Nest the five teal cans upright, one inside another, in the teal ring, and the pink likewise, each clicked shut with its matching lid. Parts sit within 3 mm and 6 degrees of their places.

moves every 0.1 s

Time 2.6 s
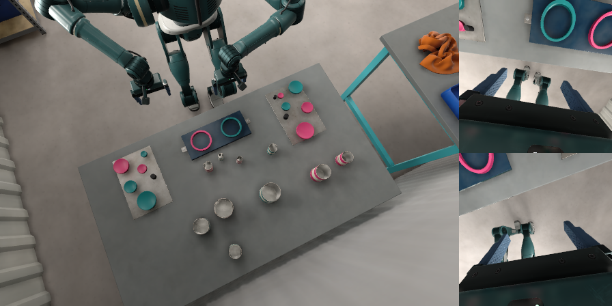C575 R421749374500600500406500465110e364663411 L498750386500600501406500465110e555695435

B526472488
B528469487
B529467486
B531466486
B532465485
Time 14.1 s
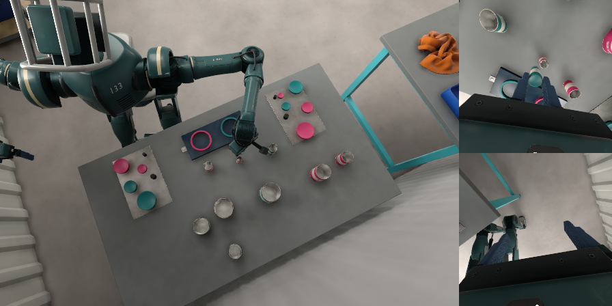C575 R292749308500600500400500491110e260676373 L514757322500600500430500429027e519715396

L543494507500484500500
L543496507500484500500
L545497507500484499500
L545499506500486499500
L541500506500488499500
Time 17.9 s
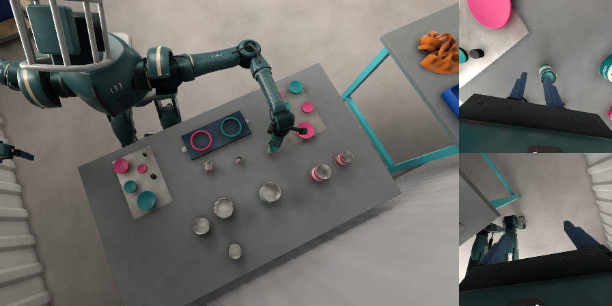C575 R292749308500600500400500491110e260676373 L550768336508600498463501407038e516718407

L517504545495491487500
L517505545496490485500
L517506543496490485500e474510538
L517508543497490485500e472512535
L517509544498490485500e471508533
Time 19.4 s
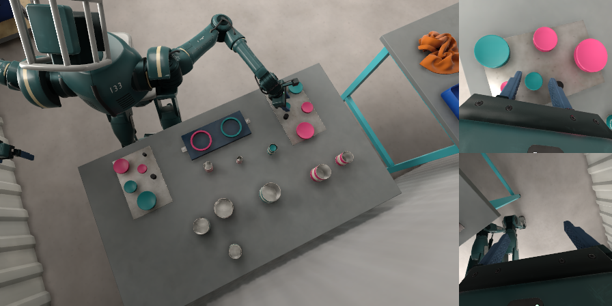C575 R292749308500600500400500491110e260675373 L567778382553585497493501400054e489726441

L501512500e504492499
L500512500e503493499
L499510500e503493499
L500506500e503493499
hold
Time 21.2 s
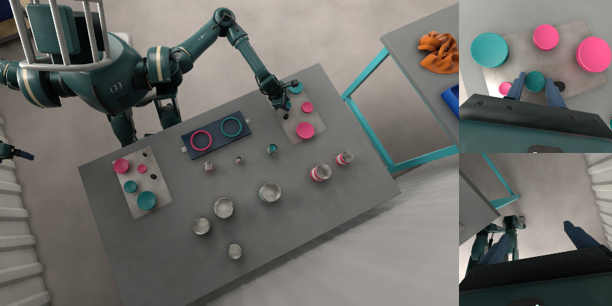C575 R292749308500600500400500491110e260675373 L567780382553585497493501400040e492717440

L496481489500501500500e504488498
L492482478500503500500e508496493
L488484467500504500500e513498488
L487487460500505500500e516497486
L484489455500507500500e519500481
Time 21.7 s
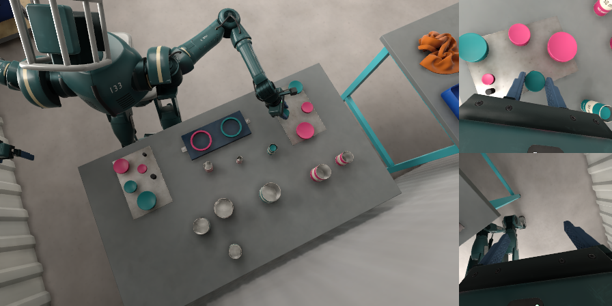C575 R292749308500600500400500491110e260675373 L561771365553585494486501401040e497714436

L483489453500508500500e520499479
L484490453500508500500e521498476
L484491454500508500500e520500475
L483492453500508500500e520499473
L484494455500507500500e519500471
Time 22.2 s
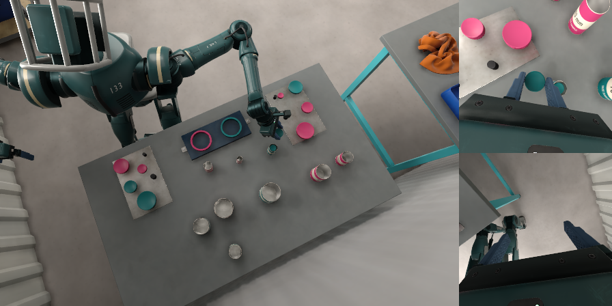C575 R292749308500600500400500491110e260676373 L552766339551585486471501404040e508713422

L486495460500505500500e517499471
L489497469499503500500e512499477
L492500478499502500500e508500484
L496501488
hold
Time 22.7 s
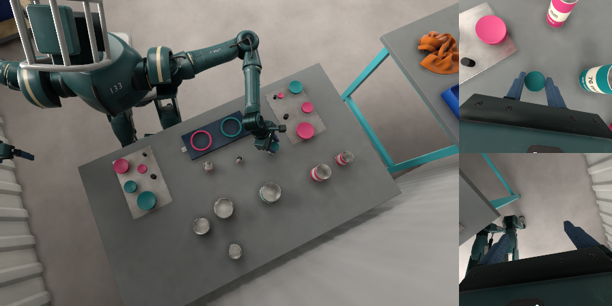C575 R292749308500600500400500491110e260676373 L547765327550585483467501406040e515713411

hold
hold
hold
L500501500
L500502500
L500504500
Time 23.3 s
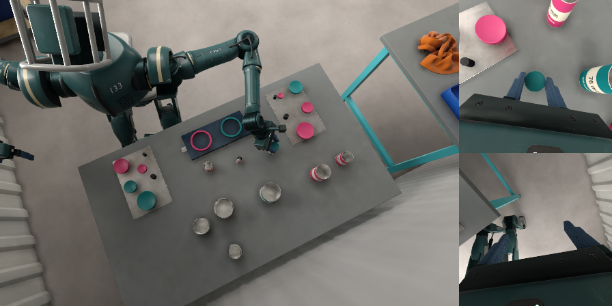C575 R292749308500600500400500491110e260676373 L547766327550585483467501406040e515713411

L500505500
L500506500
L500506501
L500507501
L500508500
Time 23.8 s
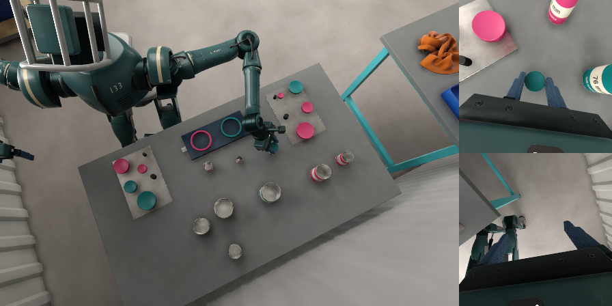C575 R292749308500600500400500491110e260676373 L547769327550585483467500406040e515713411

L500509500
L500509500501500501500
L500508501
L500509501501500501500
L501512502501500502500
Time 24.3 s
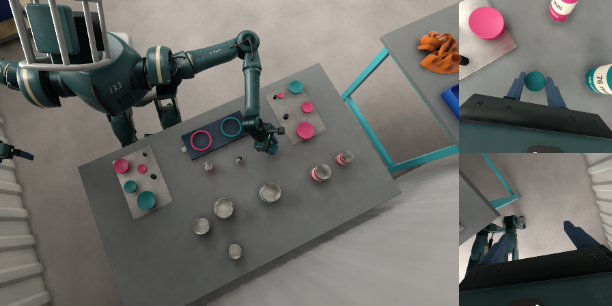C575 R292749308500600500400500491110e260676373 L547772327551585483467501406040e515712410

L501514502
L500514502502500503500
hold
hold
L500506501501500501500
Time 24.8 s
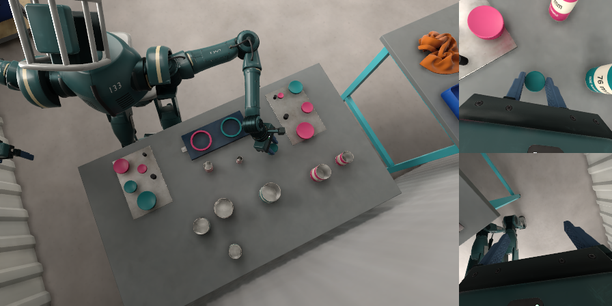C575 R292749308500600500400500491110e260676373 L547772327550585483467501406040e515712410

L500499500500500500500
L500490499e499503502
L500480498e499505502
L497469493500501500500
L494462485
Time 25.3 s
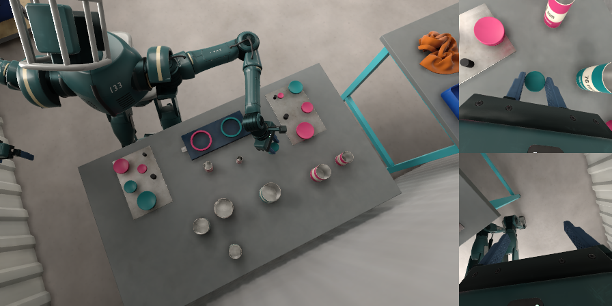C575 R292749308500600500400500491110e260675373 L546762325550585483466501406040e515713410

L490462474500502500500
L487466464500504500500
L484473456500505500500
L482481453500506500500
L480486451500507500500
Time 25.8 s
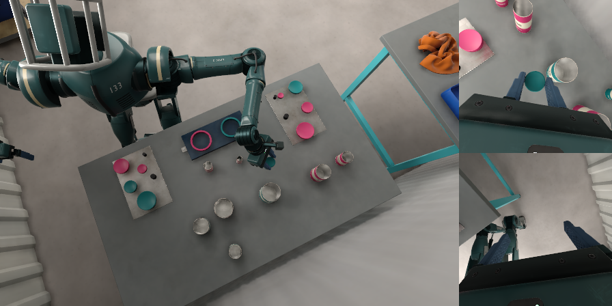C575 R292749308500600500400500491110e260675373 L539747305548585479459501409040e520711391

L480490450500508500500
L480493449500508499500
L480496448499509499500
L480498448499510500500
L480499449499509500500
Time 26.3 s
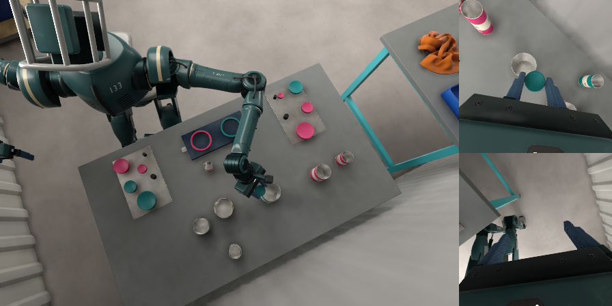C575 R292749308500600500400500491110e260675373 L527744274543585471443501418040e520708365

L479501448499509500500
L479503449500509500500e485495459
L479504448500509500500e482495459
L480503449499509500500e479497458
L480506450499508500500
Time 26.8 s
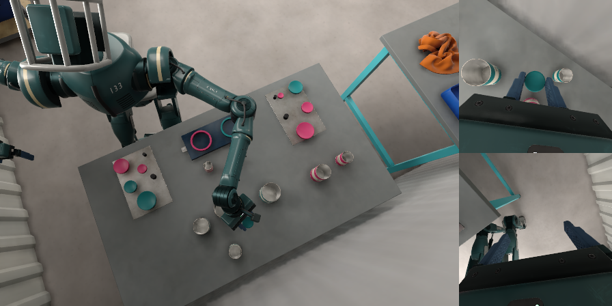C575 R292749308500600500400500491110e260676373 L515746246537586464431500428040e510706341

L480507450499508499500
L481507451499507499500
L483507454499505500500
L487507465500504500500
L491507476
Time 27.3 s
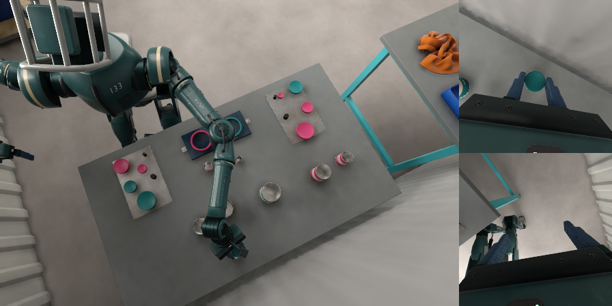C575 R292749308500600500400500491110e260676373 L506750222534586461424501435040e492707320

L496504488
hold
hold
hold
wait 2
L500501500
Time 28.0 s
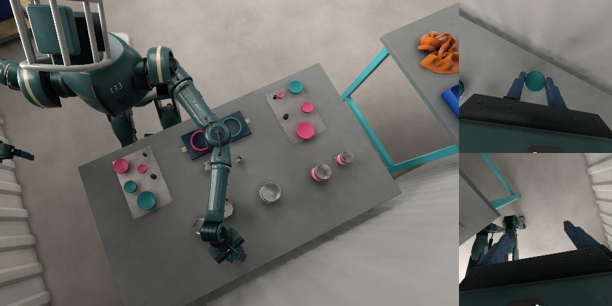C575 R292749308500600500400500491110e260676373 L505751221534585461424500435040e489708317

L500502499
L500503499
L500505499
L501506500
L500508500
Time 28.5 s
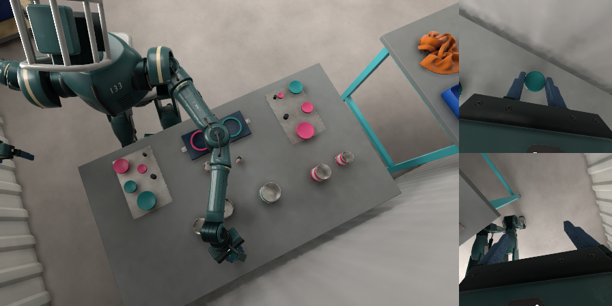C575 R292749308500600500400500491110e260676373 L505753220534585461424500435040e489709317

L500510500
L500514500
L500519500
L500523500
L500524500499501500500
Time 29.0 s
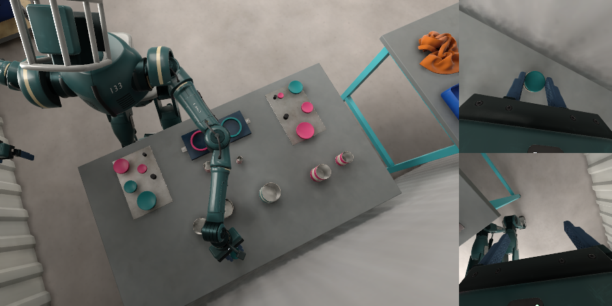C575 R292749308500600500400500491110e260676373 L505762220534585461424500435040e489713317

L500520500
L500512500500500500500
L499506500
hold
hold
hold
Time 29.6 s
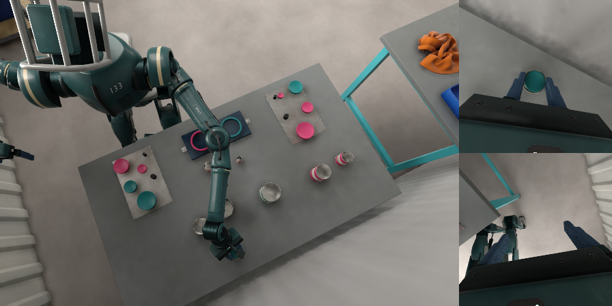C575 R292749308500600500400500491110e260676373 L505768220534585460423500436040e489716317

L500500500500500500510
L500500500500500500506
hold
hold
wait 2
L497492502
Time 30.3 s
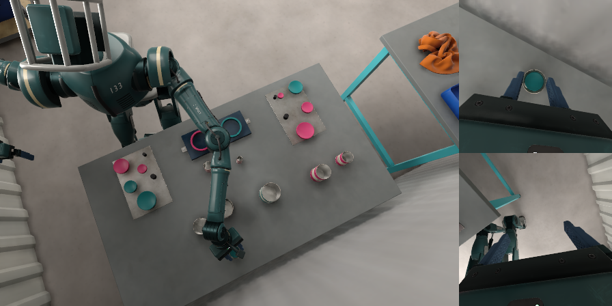C575 R292749308500600500400500491110e260676373 L505768220534585460423500436046e489716317

L492485504
L482484510
L471489517500500500521
L462492522
L457495525
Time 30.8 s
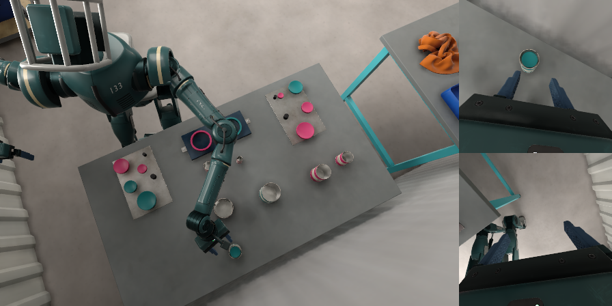C575 R292749308500600500400500491110e260676373 L493761227534585460423500436059e495712322

L454498527
L454500527
L454502527
L454503526
L453504526
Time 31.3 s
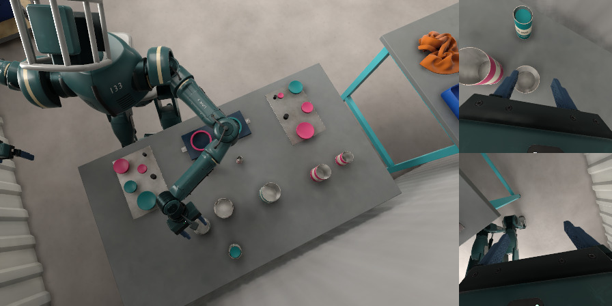C575 R292749308500600500400500491110e260676373 L465761244534585459423500436067e496711323

L454504526
L454505527
L454506527
L455506526
L454506526
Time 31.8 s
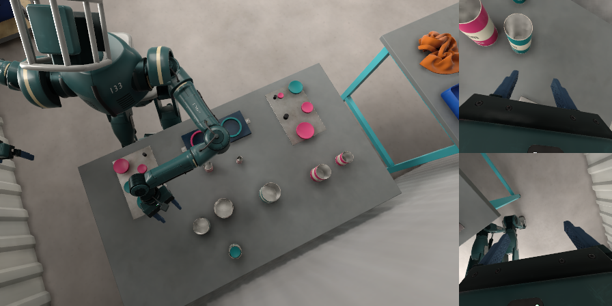C575 R292749308500600500400500491110e260676373 L440764258534585460423500436067e489713317

L455506526
L454507526
L454507526500501500500e469504484
L455508526e466492484
Re500501500 L455508526e461480485
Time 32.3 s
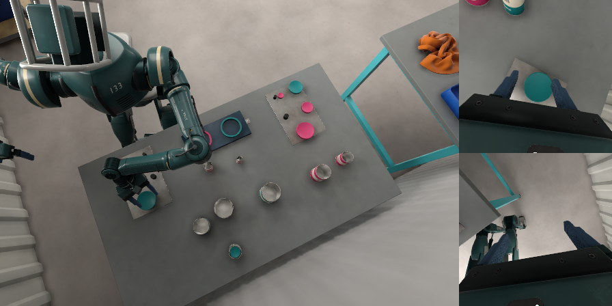C575 R292749308500600500400500491110e260676373 L415768273534585459423500436067e472713308

L456508525e459477487
Re500500501 L457510525e457487489
L461510523e458491493
L470510517e466494496
L480510511e479502498
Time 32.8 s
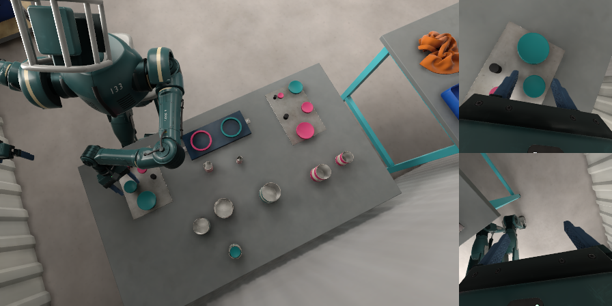C575 R292749308500600500400500491110e260677374 L395773284534585459423501436067e450706303

L490506505e490503499
L497502502e499503499
Re499498499
hold
hold
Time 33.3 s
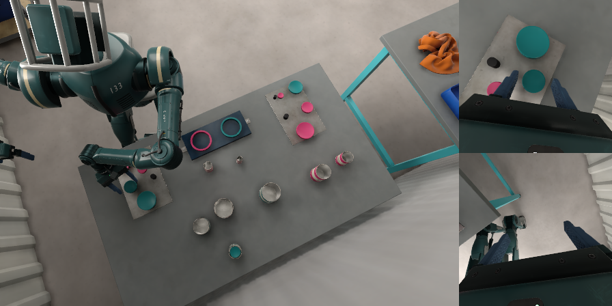C575 R292749308500600501400500491110e260676373 L393774285534585460423501436067e447708303

hold
hold
L500505500
L500510500
L500513500
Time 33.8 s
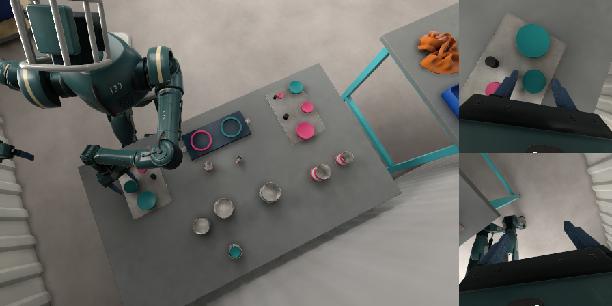C575 R292749308500600500400500491110e260676373 L393777285534585460423500436067e447709302

L500514500
L500510500
L500506500
hold
hold
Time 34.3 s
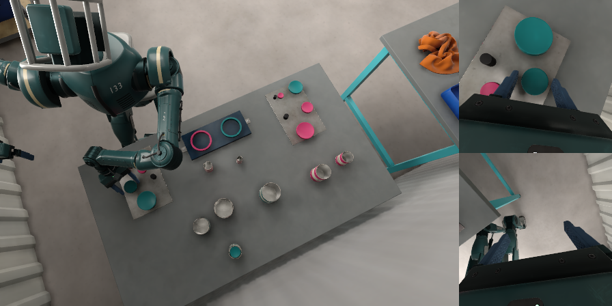C575 R292749308500600500400500491110e260676373 L393781285534585460423501436067e447712302

L500500500500500500460
L500500500500500500460
L500500500500500500460
L500500501500500500460
L500500501500500500490
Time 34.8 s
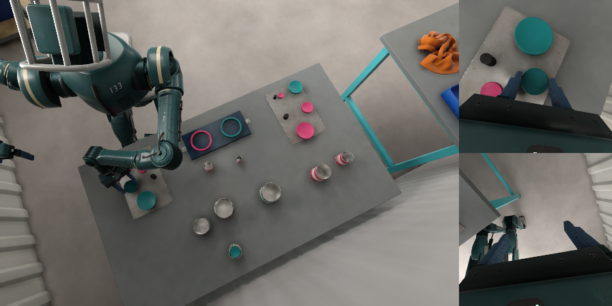C575 R292749308500600500400500491110e260676373 L393781285534585460423500436053e447712302

L500500500500500500490
L500500500500500500490
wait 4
L502491499
L505482497
L515478492
L525479486
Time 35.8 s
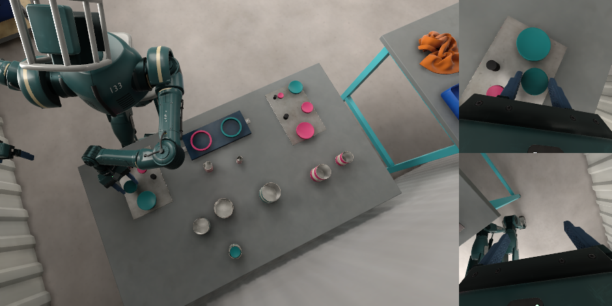C575 R292749308500600500400500491110e260676373 L397774284534585459423500436053e451708303

L535481480
L542484476
L545487474
L545490474
L546491473
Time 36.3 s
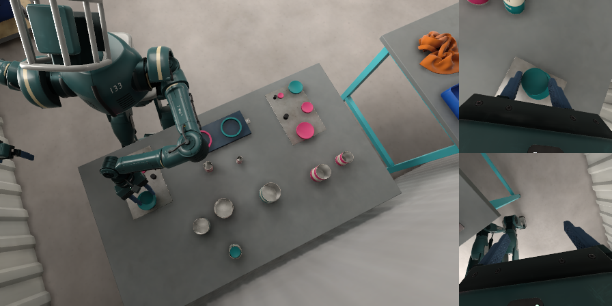C575 R292749308500600500400500491110e260676373 L419766271534585460423500436053e472701308

L545492473
L545493474
L546494474
L546495474
L546495473
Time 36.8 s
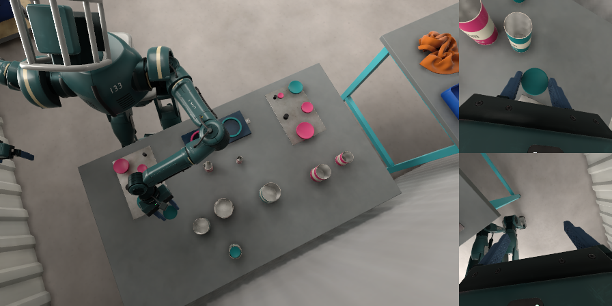C575 R292749308500600500400500491110e260676373 L444763256534585460423500436053e488700317

L545495473
L546496473
L545497474
L545497474
L545497474
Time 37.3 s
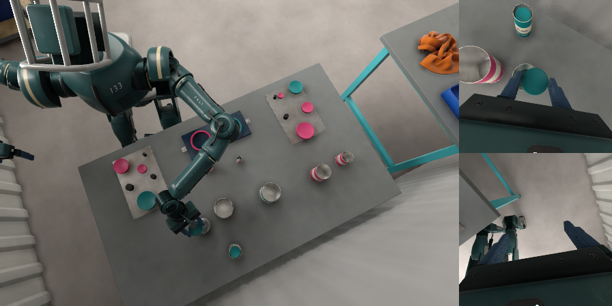C575 R292749308500600500400500491110e260676373 L467761243534585460423500436053e495701323

L546497473500501500500
L547498473
L545499474
L543499474
L540499476
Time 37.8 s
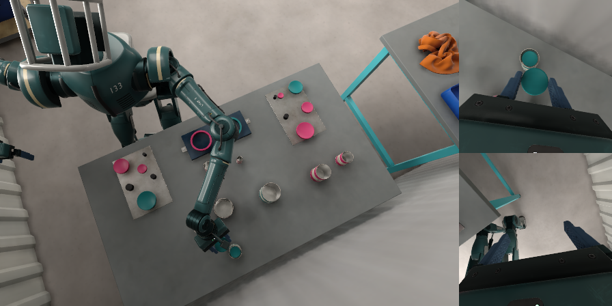C575 R292749308500600500400500491110e260676373 L495760227533585460422500437053e494704322

L532501481
L521502487
L510501493
L502500498
hold
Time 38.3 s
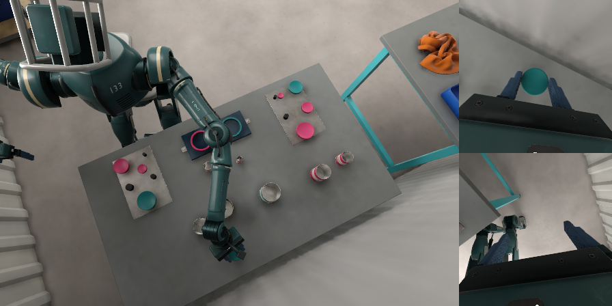C575 R292749308500600500400500491110e260676373 L505760221533585459422500437053e490707318

hold
L500502499
L500504499
L499507500
L499510500
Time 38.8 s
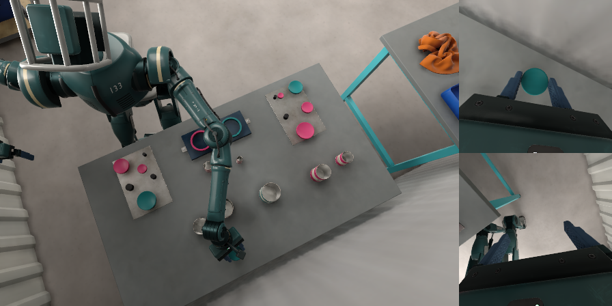C575 R292749308500600500400500491110e260676373 L505763221533585459422500437053e490708318

L500511500
L500511499
L500510500
L500510500
L500509500
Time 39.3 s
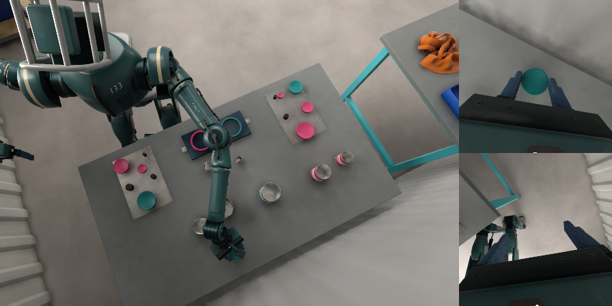C575 R292749308500600500400500491110e260676373 L505768221533585460422500437053e489711317

L499509500
L500510501501500500500
L500513502502500501500
L501517502503500501500
L501520502
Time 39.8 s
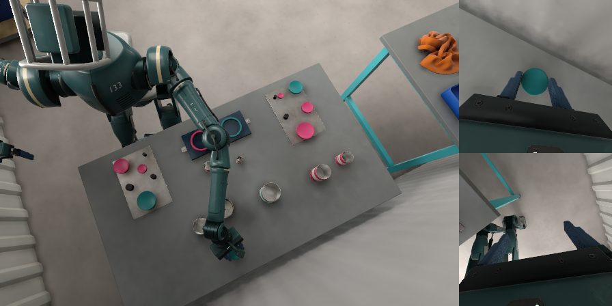C575 R292749308500600500400500491110e260676373 L505770220533585459422500437053e488712317

L501520503504500501500
hold
hold
L500510501502500501500
L500500500501500500500
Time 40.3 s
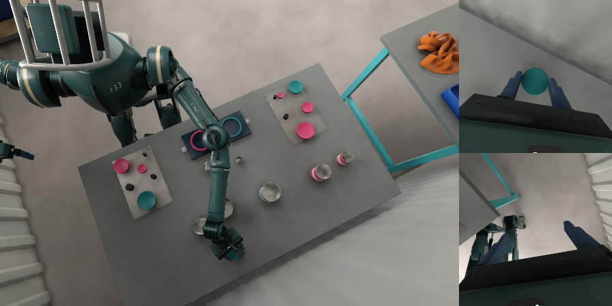C575 R292749308500600500400500491110e260676373 L505770220533585459422500437053e488712317

L500490500500500500500
L499480501
L494467504
L489460507e507475508
L481460514
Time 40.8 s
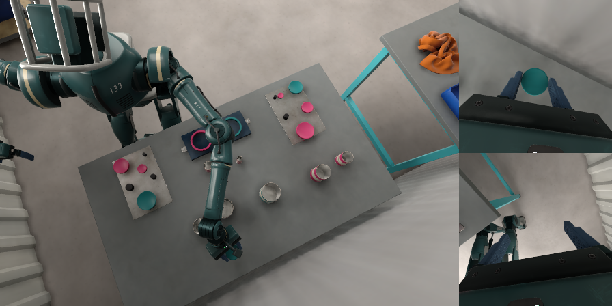C575 R292749308500600500400500491110e260676373 L502754223533585459422500437053e491704319

L473465520
L466474526
L460482529
L459491530
L461497528501501501500
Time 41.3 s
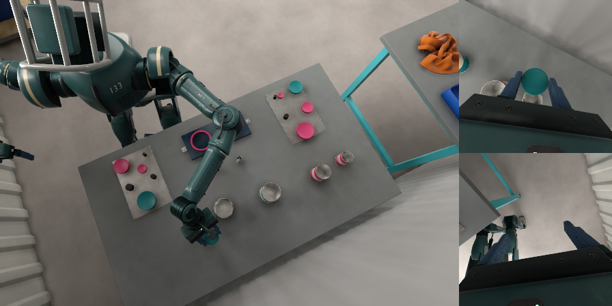C575 R292749308500600500400500491110e260676373 L481743238533585459422500438053e497695327

L469502522
L479504515
L489504508
L496502502500500500500
hold
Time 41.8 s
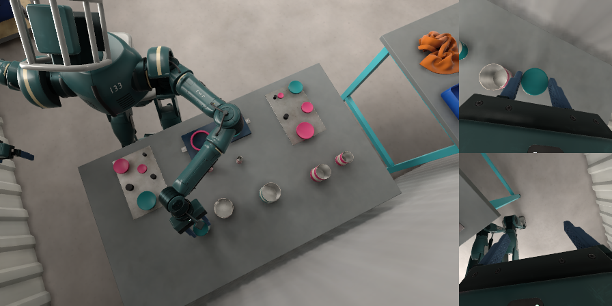C575 R292749308500600500400500491110e260676373 L474745243533585459422500438053e498694328

L500500500
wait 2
L498500501
L497501502
L496502502
L496504503
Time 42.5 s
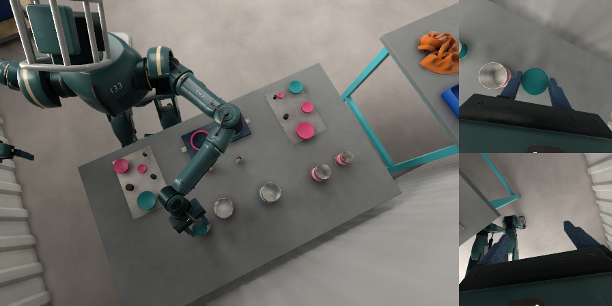C575 R292749308500600500400500491110e260676373 L473745244533585459422500438053e498694328

L497505503
L499506502
L499508500
L500511500
L500517500
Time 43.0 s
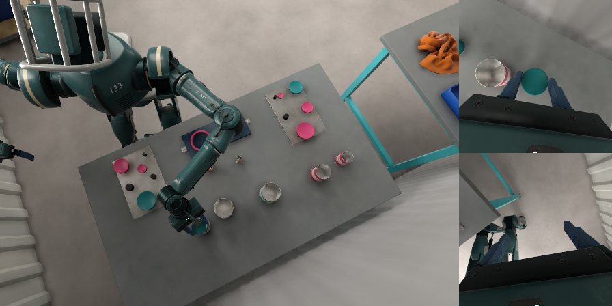C575 R292749308500600500400500491110e260676373 L472749245533585459422500438053e498696327

L500523500
L500528500
L500528500
L500524500
L500517500
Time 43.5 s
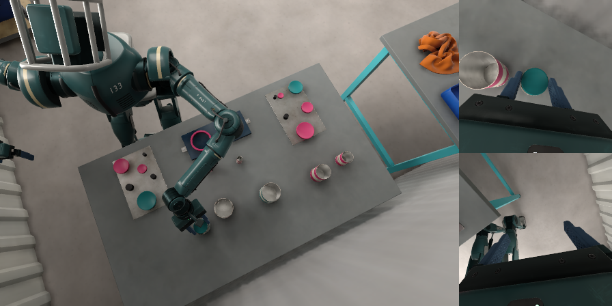C575 R292749308500600500400500491110e260676373 L472763245533585459422500438053e498702326

L500509500
hold
hold
hold
L500500500500500500510
L500500500500500500507
